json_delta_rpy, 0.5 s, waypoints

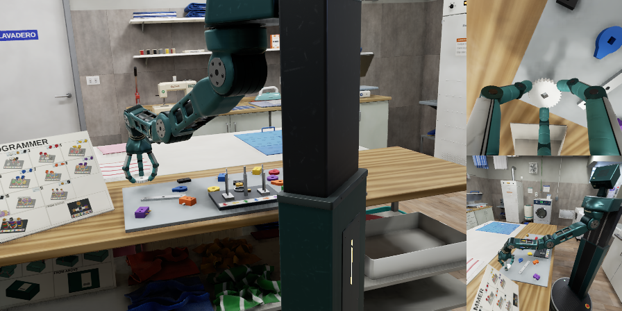R 666 -251 63, 0 0 -100, -73 68 0, 51, tips 0 -32 152, 29 16 151, -32 18 152. Base. Camera -407 783 473, 53 -82 -23, -84 -53 -5

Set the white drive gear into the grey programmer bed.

{"arm": {"position": {"x": 0.1, "y": -0.1, "z": 53.8}, "grip": 0.24, "thumb": {"thumb_x": 0.0, "thumb_y": 17.0, "thumb_z": -6.0}, "index": {"index_x": -18.9, "index_y": -11.0, "index_z": -7.9}, "middle": {"middle_x": 21.9, "middle_y": -14.0, "middle_z": -8.9}}, "base": {"forward": -0.3, "left": 0.0, "turn_left": 0.0}}
